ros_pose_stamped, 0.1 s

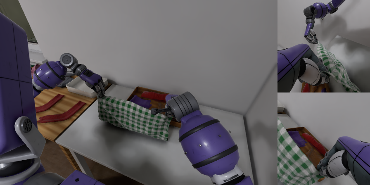R 535 -245 1006, 17 6 -98, 94 30 18, 0, tips 13 40 125, 23 48 125, 5 49 125, -10 43 55. L 536 113 1009, 12 -31 -94, 13 95 -29, 0, tips 15 -40 125, 23 -50 125, 8 -49 126, -10 -43 56. Base. Camera 84 -318 1468, 71 34 -61, 41 -91 -3
right_pose: {position: {x: 0.5350, y: -0.2451, z: 1.0061}, orientation: {x: 0.586, y: 0.806, z: 0.073, w: 0.053}}
right_gripper: {position: 0.0000}
right_thumb: {thumb_x: 0.0134, thumb_y: 0.0400, thumb_z: 0.1254}
right_index: {index_x: 0.0230, index_y: 0.0485, index_z: 0.1251}
right_middle: {middle_x: 0.0050, middle_y: 0.0495, middle_z: 0.1252}
right_ring: {ring_x: -0.0100, ring_y: 0.0428, ring_z: 0.0554}
left_pose: {position: {x: 0.5357, y: 0.1126, z: 1.0085}, orientation: {x: 0.056, y: 0.984, z: -0.154, w: 0.069}}
left_gripper: {position: 0.0000}
left_thumb: {thumb_x: 0.0151, thumb_y: -0.0398, thumb_z: 0.1252}
left_index: {index_x: 0.0234, index_y: -0.0495, index_z: 0.1254}
left_middle: {middle_x: 0.0082, middle_y: -0.0491, middle_z: 0.1263}
left_ring: {ring_x: -0.0102, ring_y: -0.0429, ring_z: 0.0557}
base: {forward: 0.0000, left: 0.0000, turn_left: 0.000}

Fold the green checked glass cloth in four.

right_pose: {position: {x: 0.5196, y: -0.2457, z: 0.9910}, orientation: {x: 0.579, y: 0.812, z: 0.065, w: 0.049}}
right_thumb: {thumb_x: 0.0167, thumb_y: 0.0617, thumb_z: 0.1171}
right_index: {index_x: 0.0202, index_y: 0.0383, index_z: 0.1214}
right_middle: {middle_x: 0.0050, middle_y: 0.0410, middle_z: 0.1207}
right_ring: {ring_x: -0.0100, ring_y: 0.0420, ring_z: 0.0560}
left_pose: {position: {x: 0.5204, y: 0.1122, z: 0.9926}, orientation: {x: 0.060, y: 0.985, z: -0.150, w: 0.064}}
left_thumb: {thumb_x: 0.0171, thumb_y: -0.0613, thumb_z: 0.1169}
left_index: {index_x: 0.0215, index_y: -0.0420, index_z: 0.1214}
left_middle: {middle_x: 0.0054, middle_y: -0.0382, middle_z: 0.1202}
left_ring: {ring_x: -0.0101, ring_y: -0.0421, ring_z: 0.0563}
base: {forward: 0.0002, left: 0.0000, turn_left: 0.000}
